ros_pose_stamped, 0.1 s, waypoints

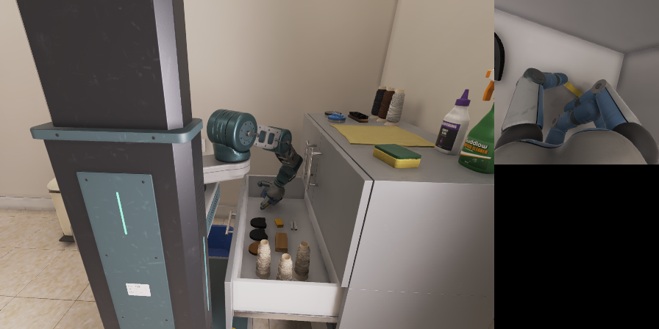R 572 -281 19, 22 37 -90, 86 -51 0, 56, tips 0 -35 157, -13 0 122, 0 40 158, 23 0 95. Camera -556 -229 715, 92 4 -38, 5 -100 1
pose: {position: {x: 0.5720, y: -0.2807, z: 0.0191}, orientation: {x: -0.849, y: -0.482, z: -0.190, w: 0.107}}
gripper: {position: 0.0562}
thumb: {thumb_x: 0.0000, thumb_y: -0.0350, thumb_z: 0.1571}
index: {index_x: -0.0134, index_y: 0.0000, index_z: 0.1220}
middle: {middle_x: 0.0000, middle_y: 0.0401, middle_z: 0.1584}
ring: {ring_x: 0.0233, ring_y: 0.0000, ring_z: 0.0952}

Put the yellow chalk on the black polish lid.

pose: {position: {x: 0.5719, y: -0.2808, z: 0.0200}, orientation: {x: -0.849, y: -0.483, z: -0.187, w: 0.106}}
gripper: {position: 0.0408}
thumb: {thumb_x: 0.0000, thumb_y: -0.0298, thumb_z: 0.1560}
index: {index_x: -0.0176, index_y: 0.0000, index_z: 0.1152}
middle: {middle_x: 0.0000, middle_y: 0.0331, middle_z: 0.1564}
ring: {ring_x: 0.0235, ring_y: 0.0000, ring_z: 0.0992}
